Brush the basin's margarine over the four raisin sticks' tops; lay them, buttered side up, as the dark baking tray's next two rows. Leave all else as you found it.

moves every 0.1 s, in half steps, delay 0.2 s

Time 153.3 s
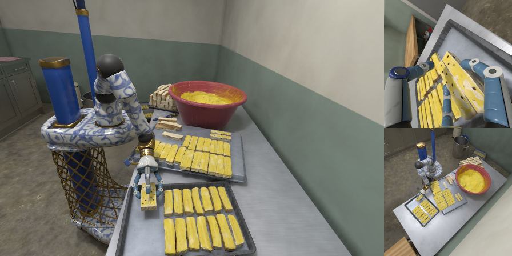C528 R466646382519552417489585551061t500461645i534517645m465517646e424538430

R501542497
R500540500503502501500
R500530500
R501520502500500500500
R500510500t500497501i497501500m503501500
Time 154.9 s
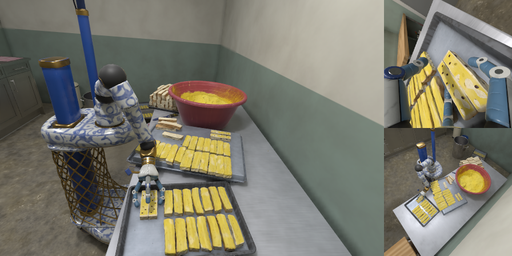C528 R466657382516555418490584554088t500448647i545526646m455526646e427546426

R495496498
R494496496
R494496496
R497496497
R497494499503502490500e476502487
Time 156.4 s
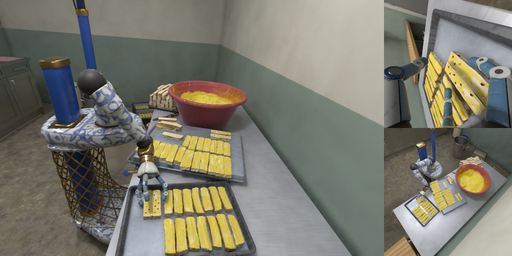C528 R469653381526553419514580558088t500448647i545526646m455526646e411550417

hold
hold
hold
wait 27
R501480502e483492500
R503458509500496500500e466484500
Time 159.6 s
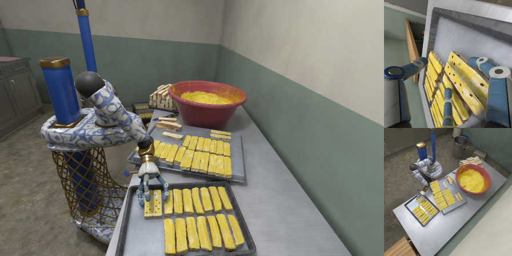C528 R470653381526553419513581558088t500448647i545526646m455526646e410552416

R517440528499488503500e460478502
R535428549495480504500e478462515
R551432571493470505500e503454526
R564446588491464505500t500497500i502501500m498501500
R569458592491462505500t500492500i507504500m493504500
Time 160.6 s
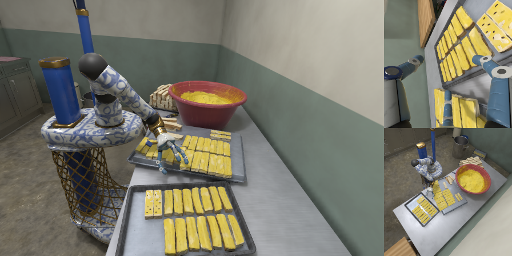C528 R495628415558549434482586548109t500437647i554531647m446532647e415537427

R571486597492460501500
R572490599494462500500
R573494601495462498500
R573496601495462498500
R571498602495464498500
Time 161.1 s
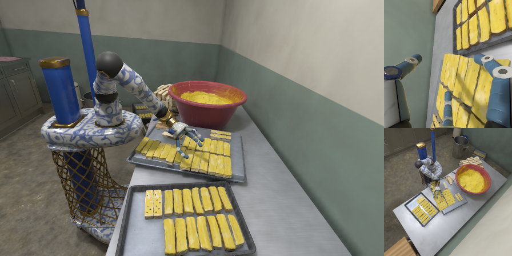C528 R516624443577545455467589532111t500436647i555532646m445532647e428538433

R570502604496466499500
R568504605496468499500
R566506606497468499500
R564508607498472501500
R562508607497476503500
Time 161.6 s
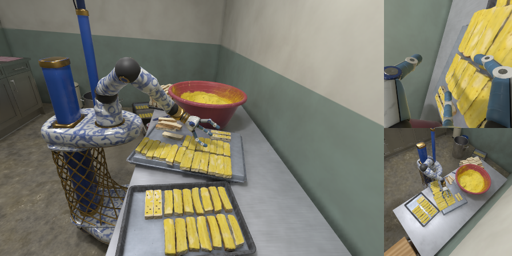C528 R533624469587543477461590517111t500436647i555532646m445532647e439542439

R558508609497478503500
R553510606498480505500
R545516594498486505500
R534520577498490505500
R522524549499494503500
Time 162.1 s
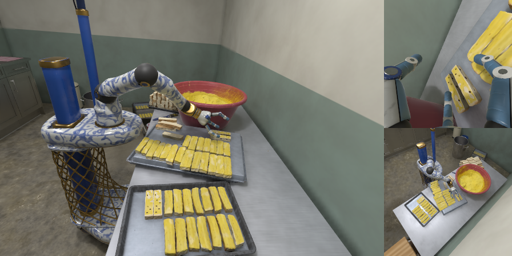C528 R550627499589545495456589505111t500436647i555532646m445532647e454548452

R511524524498496501500
R505514507
R501504502
hold
hold
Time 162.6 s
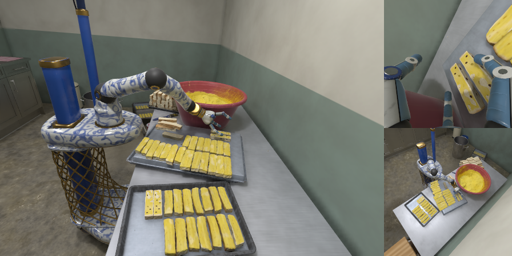C528 R555632512588547499453588500111t500436647i555532646m445532647e461554460

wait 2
R501496497501500502500
hold
R502512499
R500530500
R500540500
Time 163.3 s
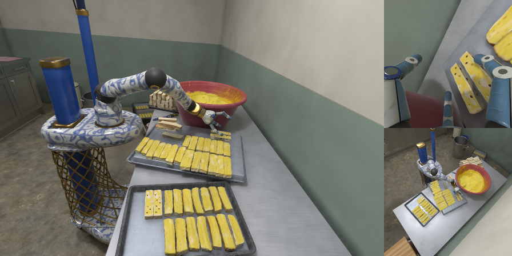C528 R555632511588547499453588501111t500436647i555532646m445532647e461553460

R500540500
R500532500
R498522501
R498510501
hold
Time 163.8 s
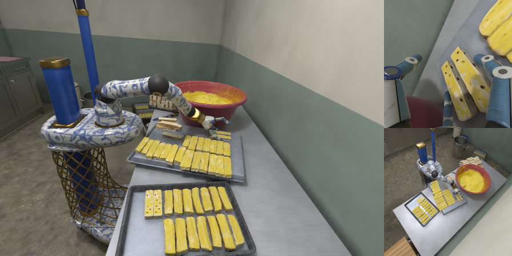C528 R556642511588547499453588501111t500436647i555532646m445532647e463560460

hold
Rt500504500i497498500m503499500
Rt500510500i492496500m507496500
R500500500t500513500i489494500m511494500
Rt500509500i489494500m510494500
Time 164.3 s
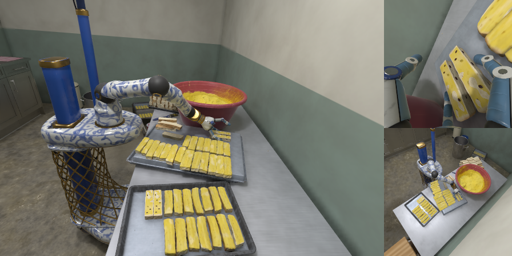C528 R555642511588547499453588501105t500440647i552530646m447530647e464561460

Rt500505500i489494500m510494500
Rt500503500i490494500m510494500
Rt500504500i490494500m510494500
Rt500507500i501500500m500501500
Rt500511500m499502500
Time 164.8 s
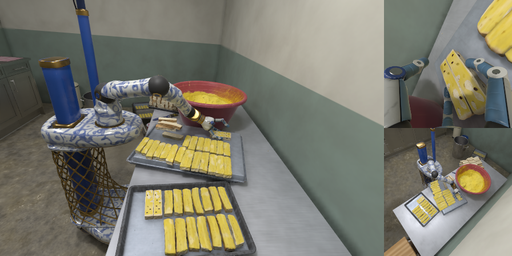C528 R555642511588547499453588501079t500450647i540523647m459523647e464561460

Rt500501499i496499499m505499499
Rt500501499i490495498m510495498
Rt500505498i484491497m516491497
Rt500507499
Ri486494498
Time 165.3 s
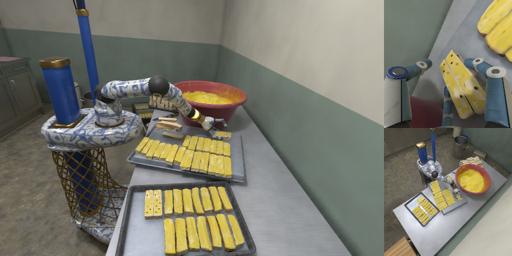C528 R555642511588547499453588501069t500458646i538520646m462520646e464561460

hold
hold
Ri489498498
hold
hold
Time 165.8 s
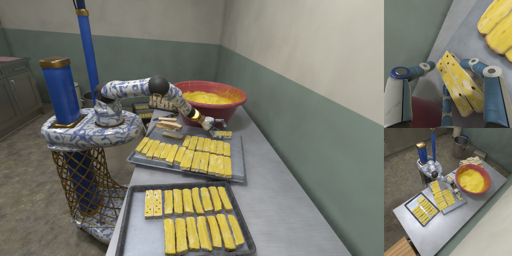C528 R555642511588547499453588501059t500463645i534515646m465517646e464561460

hold
R497502499
hold
R498502501
hold
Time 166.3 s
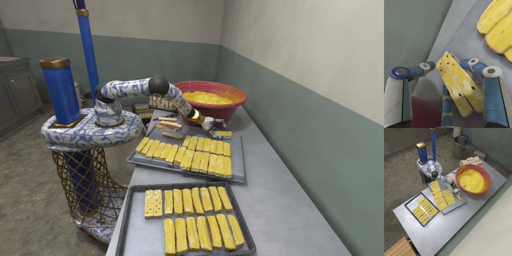C528 R555643511588547499453588501058t500463645i534515646m466516646e464562459

R498502501
hold
hold
R498502501
hold
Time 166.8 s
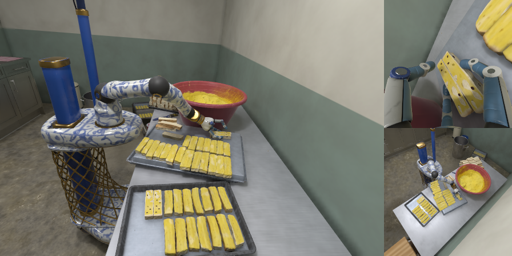C528 R555643512588547499453588501058t500463645i534515646m466516646e464562460

R497502499
hold
R498502501
hold
R498500501
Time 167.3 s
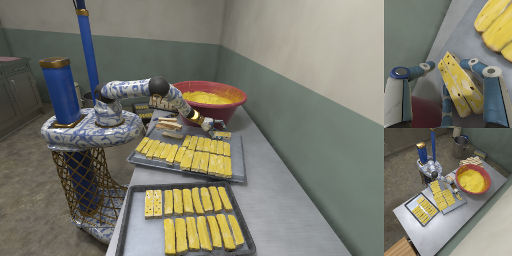C528 R554644511588547499453588501058t500463645i534515646m466516646e464562459

hold
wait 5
R498486494
R496470484
R492458460502502499500
R487454435504504499500
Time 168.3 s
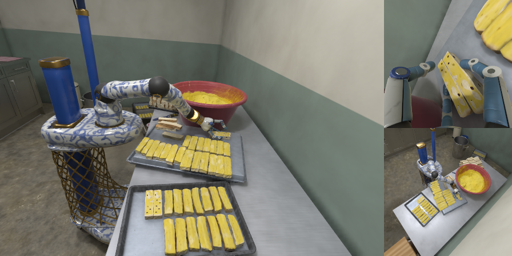C528 R554643511588547499453588501058t500463645i534515646m466516646e464562459

R479460412504506499500
R476466398504508499500
R476474394504510499500
R476478394502512499500
R474482392501514502500
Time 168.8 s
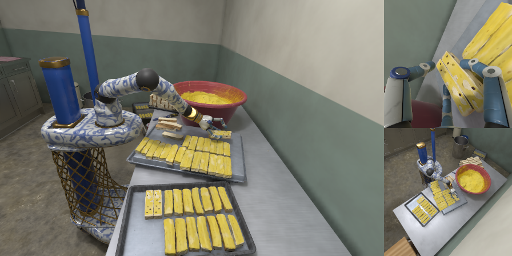C528 R549631489589546496454589506058t500463645i534515646m466516646e450550444

R471484391501516504500
R470488394501518504500
R468492395502520506500
R466494395500522506500
R463496397499524504500
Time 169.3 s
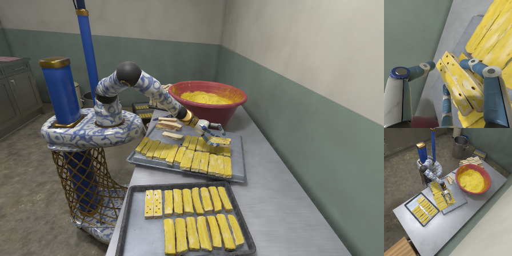C528 R541627460586548484454587514058t500463645i534515646m466516646e435543434

R460500395499526504500
R459502398499526504500
R455502399501526504500
R451504401501526504500
R450506403499526503500
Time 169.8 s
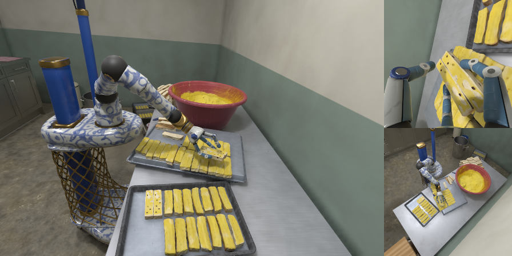C528 R530627431578552466454585525058t500463645i534515646m466516646e425539430

R448508404499528503500
R444510405499528503500
R443510408498528501500
R439512409498528501500
R440514411498526501500
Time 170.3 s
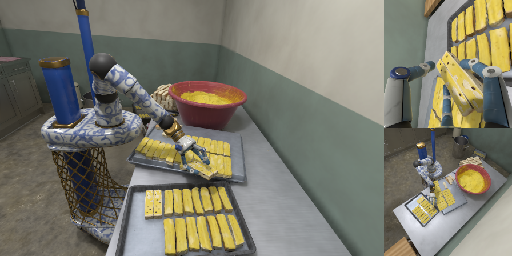C528 R515630404566554448460584536058t500463645i534515646m466516646e417538427

R438514410498528501500
R436514411497528499500
R433516416496528499500
R433516416496528499500
R433518414496528499500
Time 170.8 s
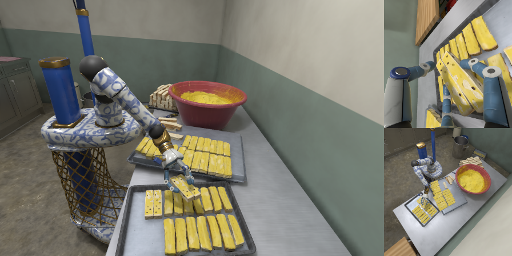C528 R498634379551553432471585544058t500463645i534515646m466516646e410541422

R434520418496526499500
R433522422496526499500
R440522428495524498500
R451526441496520499500
R463528456496516501500
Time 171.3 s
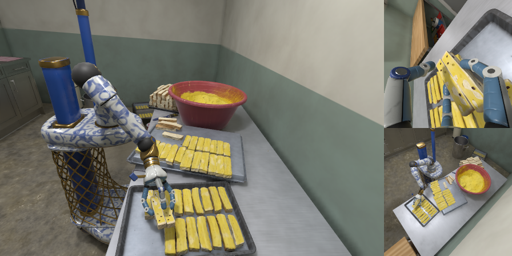C528 R479639356533550420482587546058t500463645i534515646m466516646e406547417

R476528475
R489524487497504499500
R496512495
R498504501
hold
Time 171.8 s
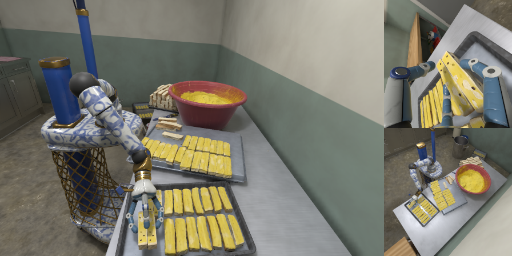C528 R472646348525547416487588546058t500463645i534515646m466516646e406553415

hold
hold
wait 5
R500496500505504502500
R500494500510506503500
R502496499511508502500
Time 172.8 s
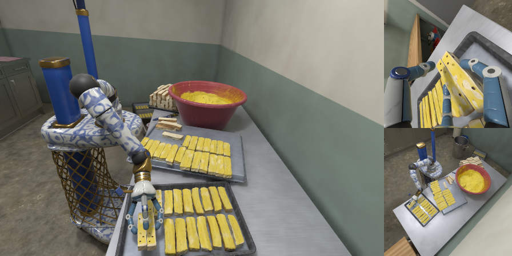C528 R472647348524548415487588546058t500463645i534515646m466516646e406553415

R501502502511510500500
R501518502509508501500
R501534502507504502500
R500542500
R500538500
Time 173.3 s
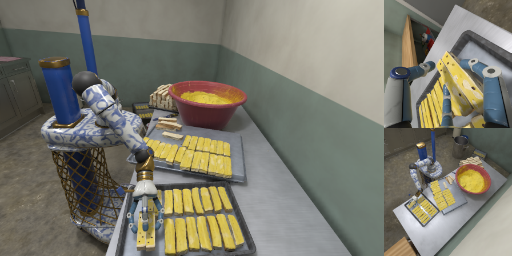C528 R472649348518555419490583555058t500463645i534515646m466516646e409554415

R500530500
R500520500i491499498
R501510502t500496501i496501500m505501500
R501502502t500490502i505506501m496506501
Rt500486502i511510501m490509501
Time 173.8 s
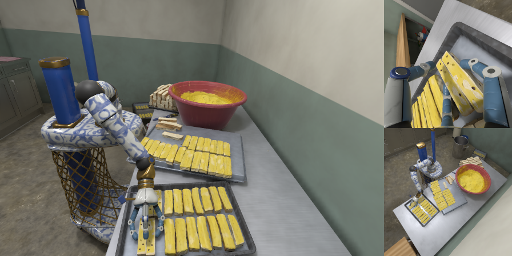C528 R471657348517556419490583555058t500463645i534515646m466516646e410559413

R500500500t500488500i511510500m489508500
Rt500493500
Ri503503500
Rm499501500
hold
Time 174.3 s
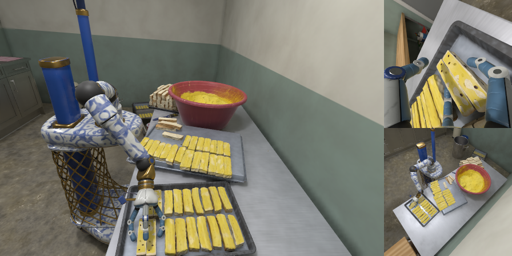C528 R472657348517556419490583555088t500448647i545526647m455526646e410560413

R497498499
R497498497
R496496495
R496494495
R494494494499500503500
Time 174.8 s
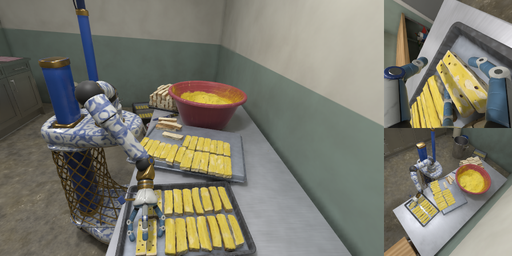C528 R471657347517556419490583555089t500447647i545526647m455526646e410559413

R494496494
R496496495
R497494497501502497500
R497492497502504489500
R497492499503504480500
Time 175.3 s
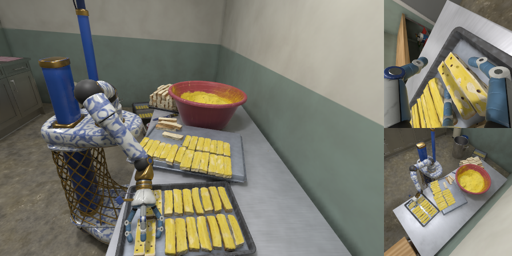C528 R470656346517556419489583555089t500447647i545526647m455526647e409559413

R500492500506506475500
R503490501505506473500e464510490
R511492502503504478500e473514491
R516494503503502484500
R518498502
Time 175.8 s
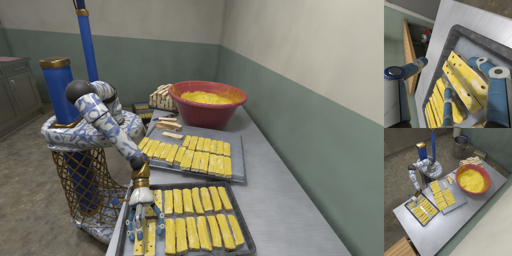C528 R471653346524555420510581558089t500447647i545527647m455526647e401560412

R516500503
R513500502
R509498501
hold
hold
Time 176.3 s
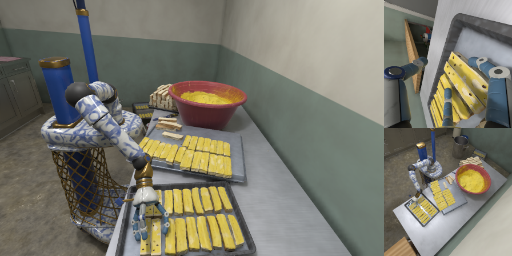C528 R474653346526555420513580559089t500447647i545527647m455526647e402561411

R500500500
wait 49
R498482507
R497464520501500502500
R497450550503500508500
R500444581507500512500
